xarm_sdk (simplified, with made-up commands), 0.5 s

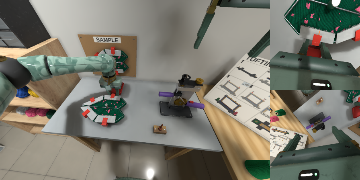R 462 -191 385, 1 0 -100, 32 95 0, 110. L 560 172 51, -2 1 -100, 0 100 1, 38. Base. Head 5 47. Camera 208 8 475, 68 7 -73, 10 -100 0
right.set_servo_cartesian([461.8, -191.2, 384.9, -180.0, 0.3, 161.4])
right.set_gripper_position(850)
left.set_servo_cartesian([559.8, 171.6, 51.3, 179.6, -0.9, 179.7])
left.set_gripper_position(293)
base.move(0.0, 0.0, 0.0)
head.move(5.5, 46.5)

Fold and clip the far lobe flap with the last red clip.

right.set_servo_cartesian([461.6, -191.4, 384.9, -180.0, 0.3, 161.4])
left.set_servo_cartesian([563.7, 171.9, 105.6, 179.6, -0.8, 179.7])
base.move(-0.1, 0.0, 0.0)
